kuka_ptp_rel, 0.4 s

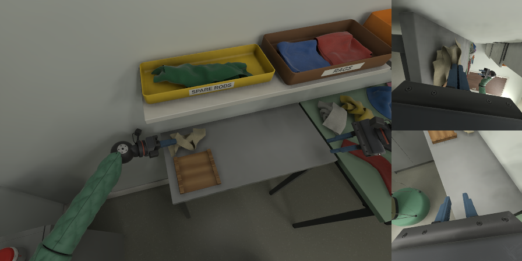R joints 78 83 -75 128 111 -54 -45, 608 -316 149, 23 64 -73, 97 -17 16, 29. L joints 56 59 -64 96 142 -48 1, 811 244 44, 17 -94 -29, -15 -32 94, 2. Torso joints 505. Base. Camera 417 211 748, 52 -9 -85, -21 -98 -3

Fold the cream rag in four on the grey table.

L: PTP_REL {A1 0.61, A2 -0.11, A3 0.47, A4 0.38, A5 -0.85, A6 -0.53, A7 -0.57}
L: GRIP(0.3)
